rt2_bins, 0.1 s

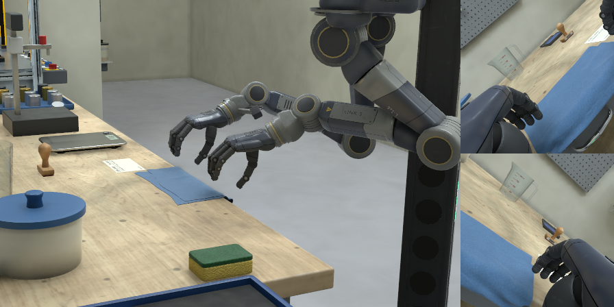R 482 58 937, 31 29 -91, 66 62 43, 47, tips 15 16 124, 21 77 125, 4 77 125, -13 78 122, -27 80 109. L 318 222 938, 33 15 -93, -86 -37 -36, 47, tips 15 -15 125, 21 -77 126, 4 -77 125, -12 -78 122, -28 -80 109. Camera -216 1766 1401, 31 -92 -24, -94 -33 1

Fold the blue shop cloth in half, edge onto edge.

0 137 134 130 123 132 130 131 128 128 128 128 128 128 128 128 128 128 128 128 128 128 128 132 135 129 127 135 132 188 128 126 128 128 129 128 128 130 128 128 130 128 128 130 128
